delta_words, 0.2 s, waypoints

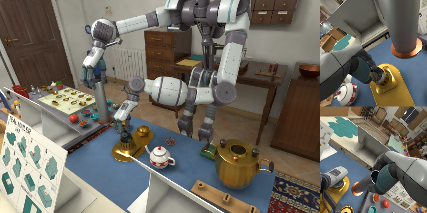R -322 346 882, 0 100 0, -51 0 -86, 47, tips 22 25 153, 30 92 154, 6 93 154. L -209 594 814, 0 100 0, 51 0 86, 9, tips 21 -43 153, 30 -72 153, 5 -73 154. Base. Camera 662, -2 49 87, 100 4 0

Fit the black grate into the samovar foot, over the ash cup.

R up 2 tipaway 0 close 15t501528493i499481496m500489497 L down 6 close 9t500488496i499508497m501505497 B500500500
